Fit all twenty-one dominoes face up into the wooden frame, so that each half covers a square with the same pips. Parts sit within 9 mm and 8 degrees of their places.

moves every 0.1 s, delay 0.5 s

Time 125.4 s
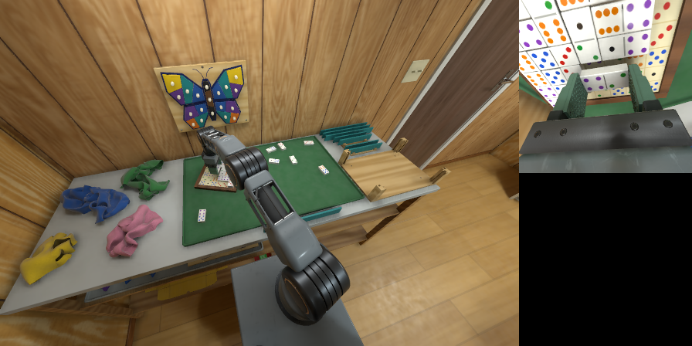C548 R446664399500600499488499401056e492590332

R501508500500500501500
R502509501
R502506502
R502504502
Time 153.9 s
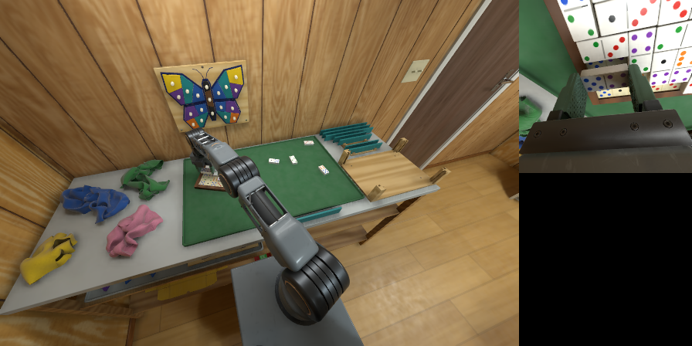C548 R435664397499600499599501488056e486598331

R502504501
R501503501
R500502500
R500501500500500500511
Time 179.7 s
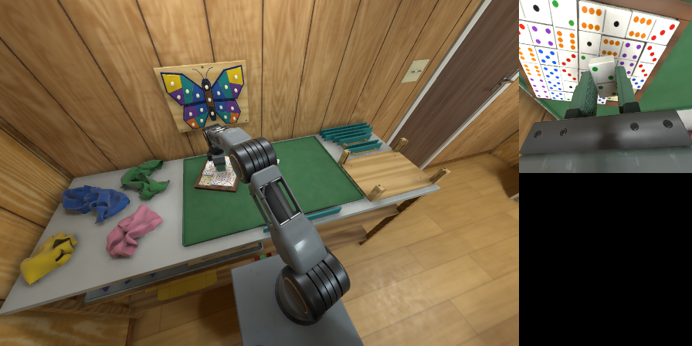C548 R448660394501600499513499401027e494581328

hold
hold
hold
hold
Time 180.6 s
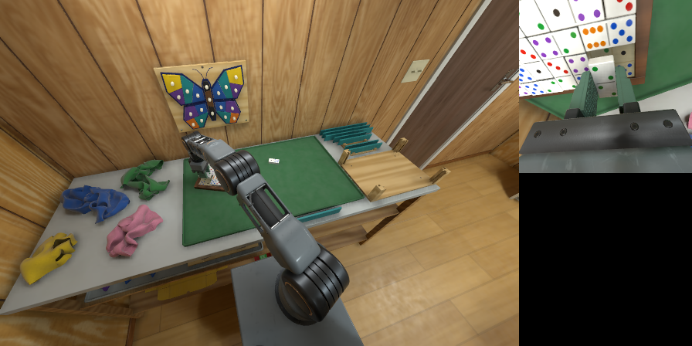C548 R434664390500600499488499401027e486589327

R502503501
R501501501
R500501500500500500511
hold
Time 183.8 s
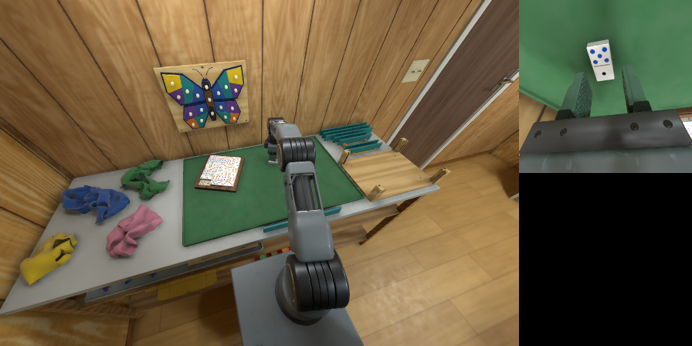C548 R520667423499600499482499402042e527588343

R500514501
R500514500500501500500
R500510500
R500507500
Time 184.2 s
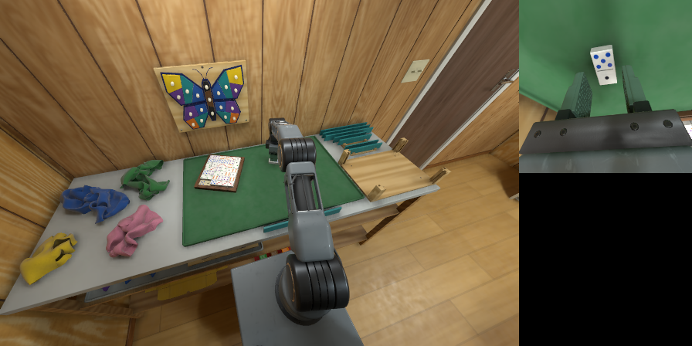C548 R520667423500600499482499402042e527588343

R500504500500500500482
hold
hold
hold
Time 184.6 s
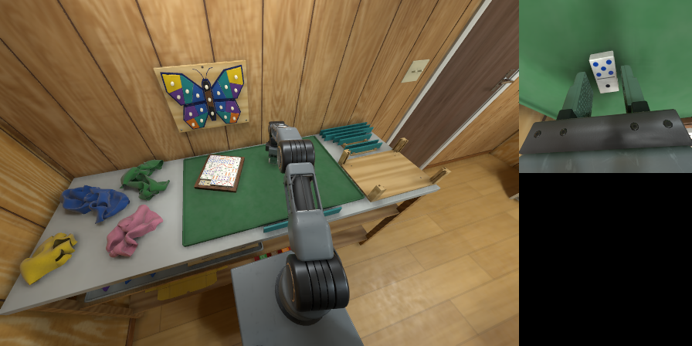C548 R520672423500600499481499402038e527591345

R500499500
R500492500
R499483499500499500490
R495478497500494500500
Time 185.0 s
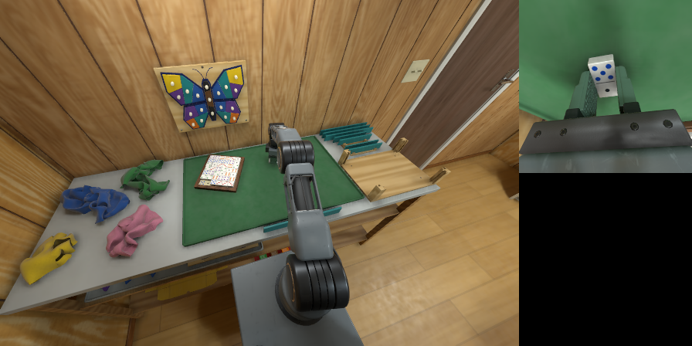C548 R520673423500600499481499402027e527591345

R488476495500488500500
R479476491500479500500
R472479487500470500500
R465488484500463500500
R460496481500458500500
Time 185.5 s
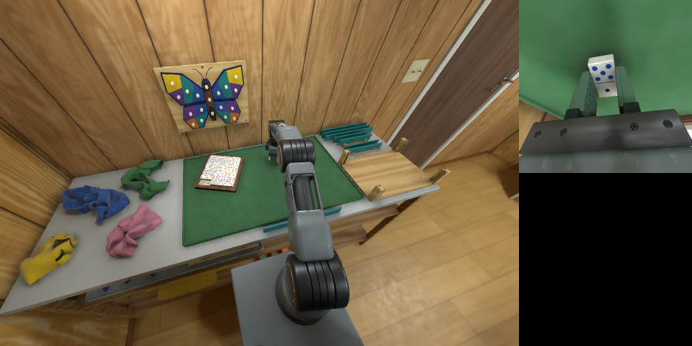C548 R519667423500600499485499401027e526588343

R457500480500456500500
R457500480500455500500
R458500481499455500500
R458499481500455500500
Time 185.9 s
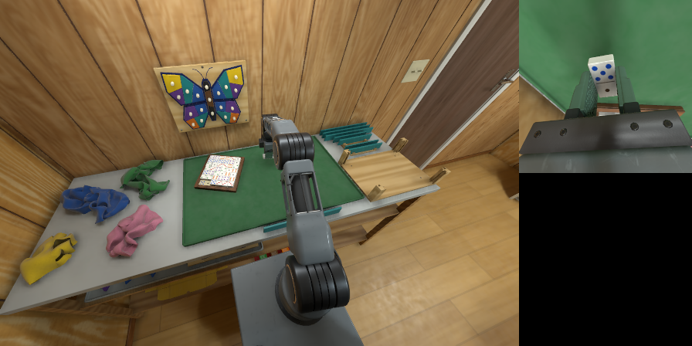C548 R508659417500600500527500404027e521580338

R458499480500455500500
R458500480500455500500
R458500481499455500500
R458500481499456500500
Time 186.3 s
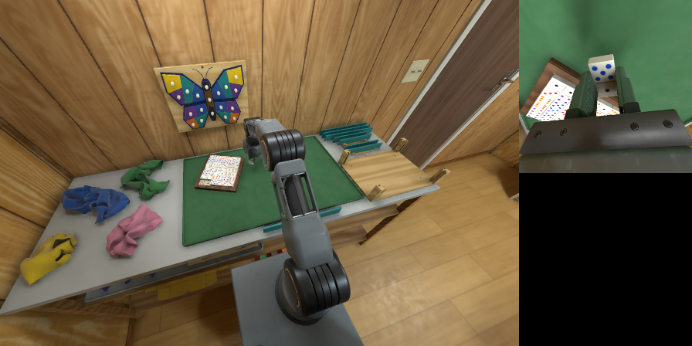C548 R489659409500600500582500443027e513576334

R458500480500456501500
R458500480500455501500
R458501481500455500500
R459503481500456500500
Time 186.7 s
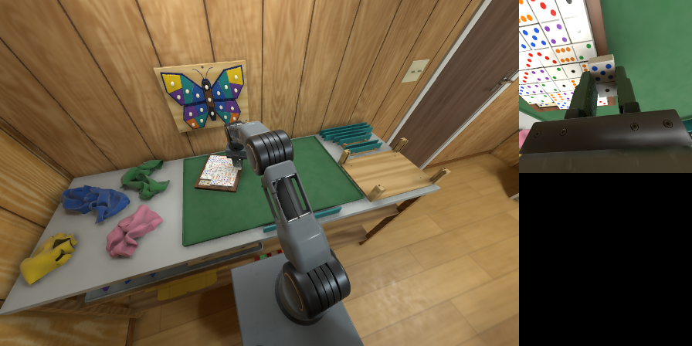C548 R470659400500600499600500508027e504575330

R462504482500459500500
R466506484500464500500
R473508488500472500500
R481509492500479501500
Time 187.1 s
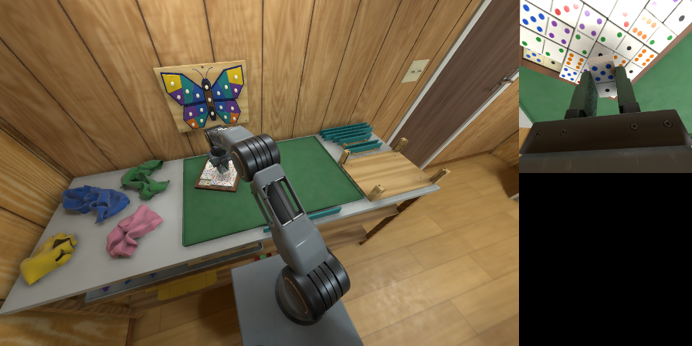C548 R452659391500600499572501569027e496576326

R488507495500487501500
R494506497500493500500
R497503498500497500500
hold
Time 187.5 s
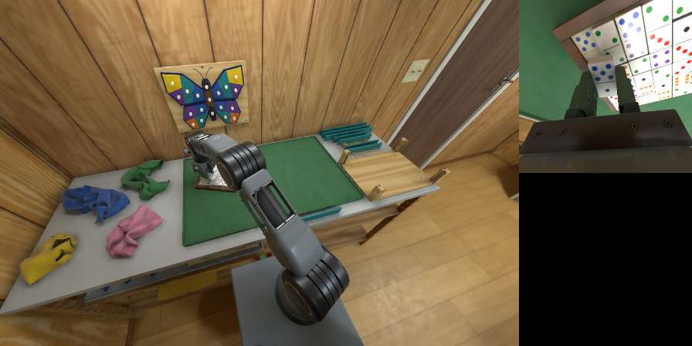C548 R437662384500600499526501597027e488581324

hold
R500500501500500500500
hold
hold
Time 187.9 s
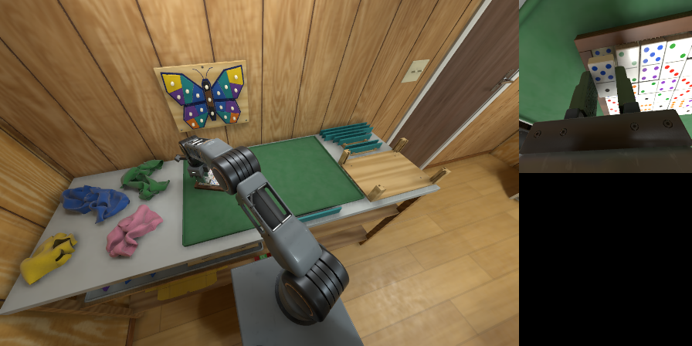C548 R433664382500600499512501599027e486583324

R501504500
R502509500
R502509501
R502507501
R502504501
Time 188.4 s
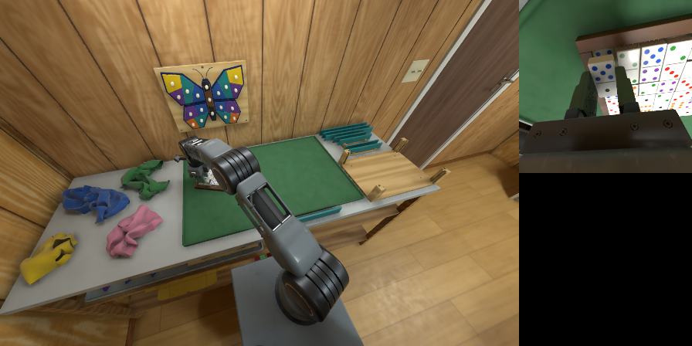C548 R433664383500600499512501599027e486583324

R501502501
R501501501
R500501500500500500511
hold
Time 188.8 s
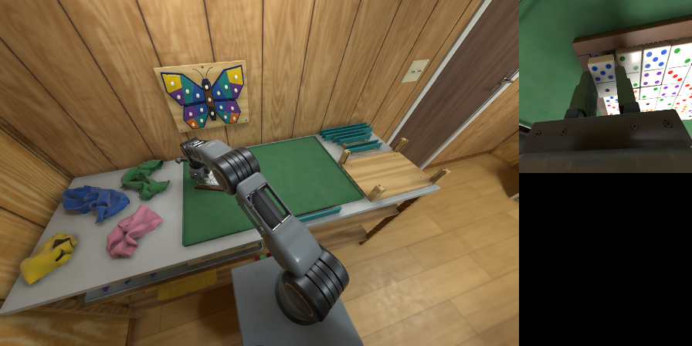C548 R434668383500600499512501599027e486584324

R500500500
hold
hold
hold
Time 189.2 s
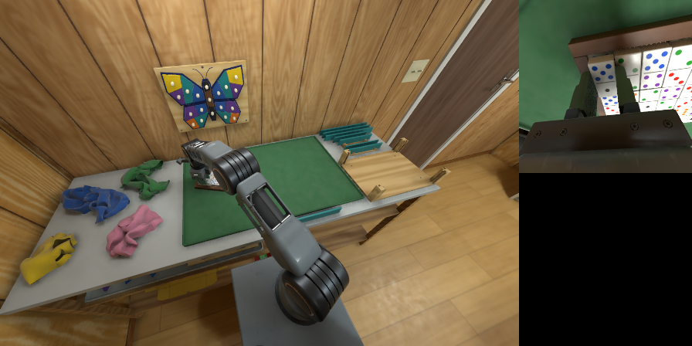C548 R434669383500600499512501599027e486585325

R500494500
R501487498500500500540
R504481492500499500540
R507478484500498500540
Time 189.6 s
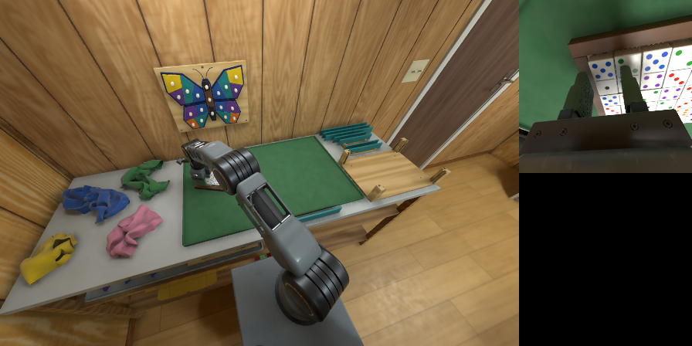C548 R434669383500600499512501599038e486585325

R512475472500498500540
R517475461500497500540
R519474456500496500540
R519476456500496500540
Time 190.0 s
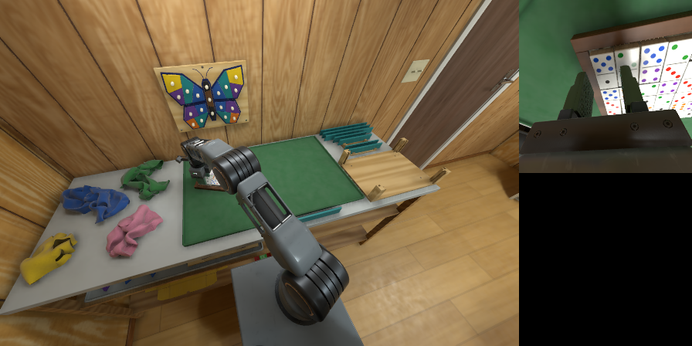C548 R435664382500600499512501599038e487581323

R516482462499497499540
R513488472499498499540
R508495483499499500538
R504500490500499500500
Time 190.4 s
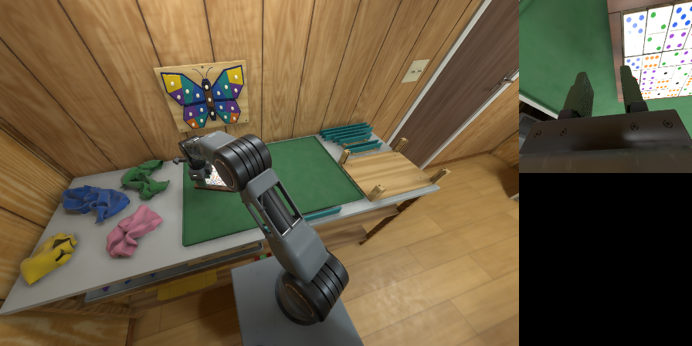C548 R441653367499600500507500600038e494563312

R502501495
hold
hold
hold
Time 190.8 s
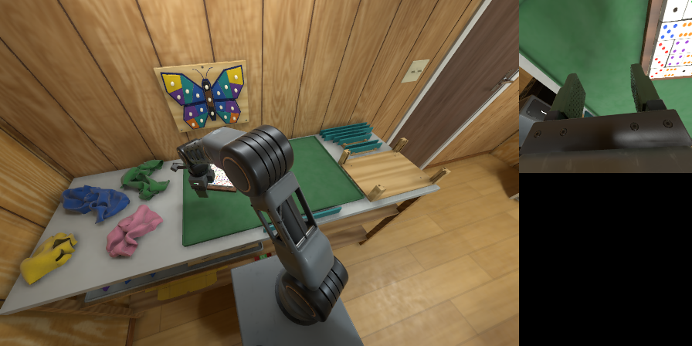C548 R447647354499600499504501600070e500554303

hold
hold
hold
hold
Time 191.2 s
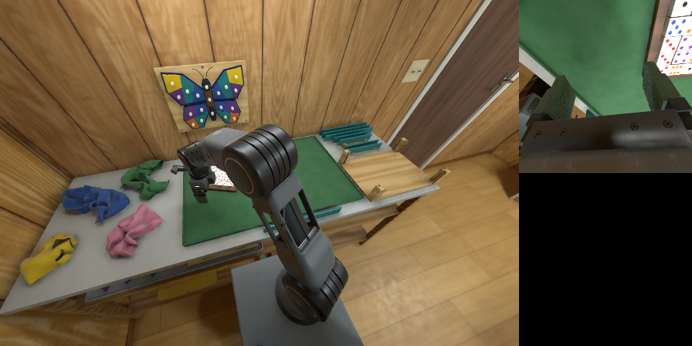C548 R448647352500600500503500600090e501554302

hold
hold
hold
hold
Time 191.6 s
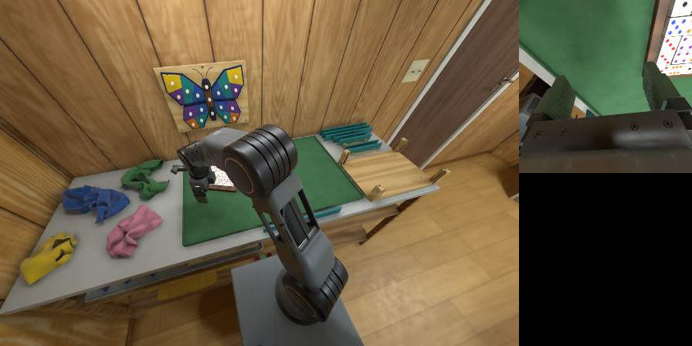C548 R448647352500600499503501600090e501554302

hold
hold
hold
hold
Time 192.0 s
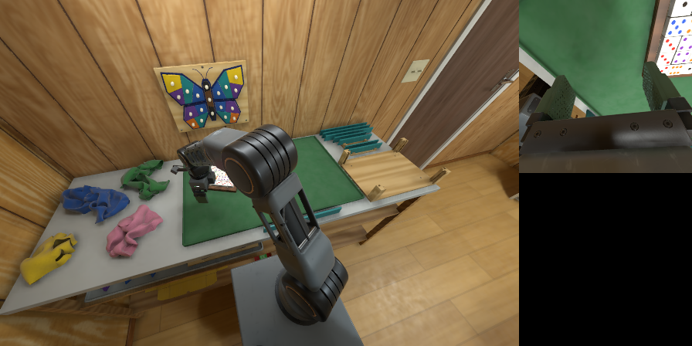C548 R448647352500600499503501600090e501554302

done
